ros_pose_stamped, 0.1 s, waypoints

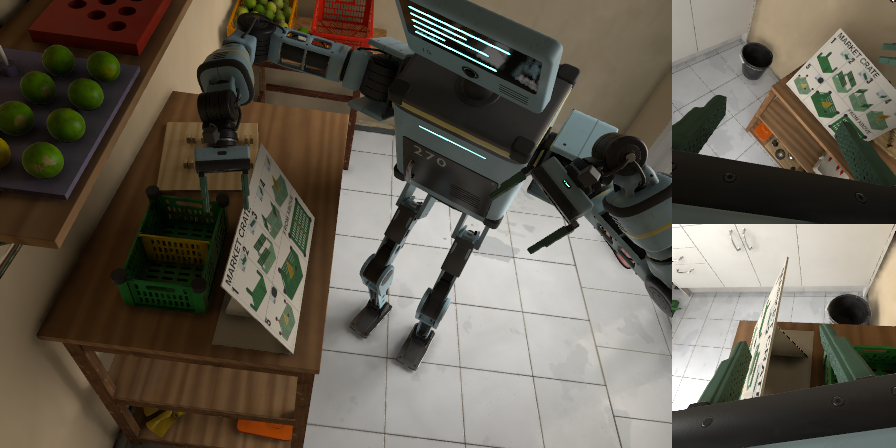R 578 -307 305, 57 56 -60, 71 -71 1, 70. L 365 209 444, 66 -45 -61, -42 -88 20, 110. Base. Camera 1094 222 1145, -57 -29 -77, -56 82 10
right_pose: {position: {x: 0.5782, y: -0.3069, z: 0.3050}, orientation: {x: -0.824, y: -0.345, z: -0.416, w: 0.167}}
right_gripper: {position: 0.0699}
left_pose: {position: {x: 0.3651, y: 0.2088, z: 0.4436}, orientation: {x: 0.883, y: -0.153, z: 0.403, w: 0.185}}
left_gripper: {position: 0.1100}
base: {forward: 0.0000, left: 0.0000, turn_left: 0.000}

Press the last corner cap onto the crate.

right_pose: {position: {x: 0.5517, y: -0.3016, z: 0.2749}, orientation: {x: -0.826, y: -0.342, z: -0.415, w: 0.169}}
left_pose: {position: {x: 0.3655, y: 0.2089, z: 0.4436}, orientation: {x: 0.883, y: -0.152, z: 0.403, w: 0.185}}
